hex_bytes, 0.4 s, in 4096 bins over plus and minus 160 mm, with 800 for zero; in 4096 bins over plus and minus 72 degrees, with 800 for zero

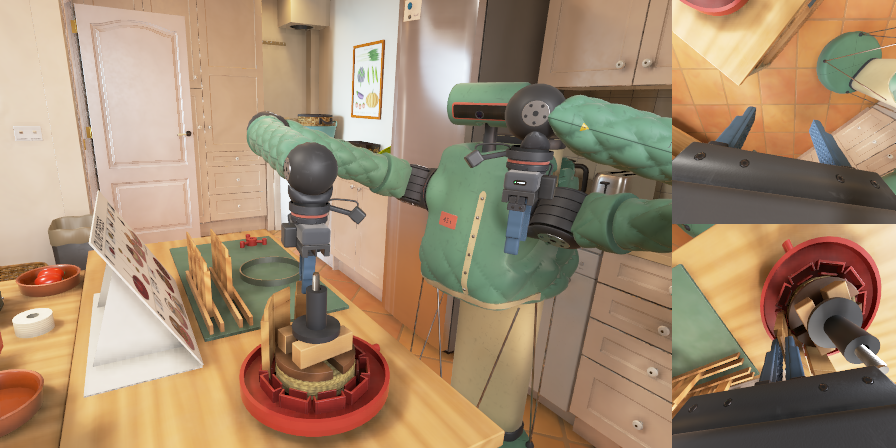R -46 313 680, -3 100 -1, 30 0 -95, 6. L 312 216 667, 0 100 0, 53 0 85, 76. Base. Camera 476, 1 28 96, 100 -2 0

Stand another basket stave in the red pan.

7CE7FC860800830800FFF8008027FF8008008004FC800800800
